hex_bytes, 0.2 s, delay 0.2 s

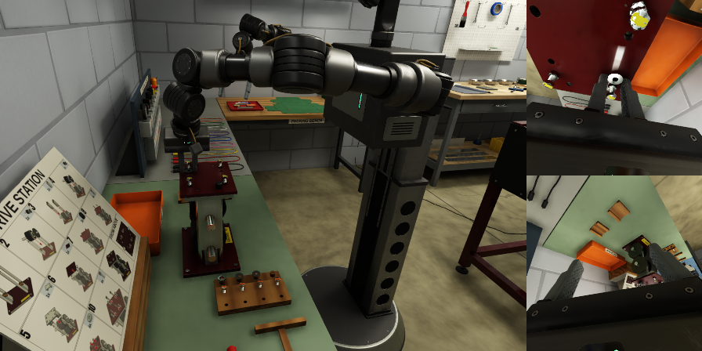R -108 272 1297, -15 88 -45, 95 0 -31, 100. L -190 370 809, -8 94 33, -97 0 -23, 21. Camera 1394, 2 43 90, 100 -4 0

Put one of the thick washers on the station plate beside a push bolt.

8008008008008008001827FE8018037FA7FE7E7ACB
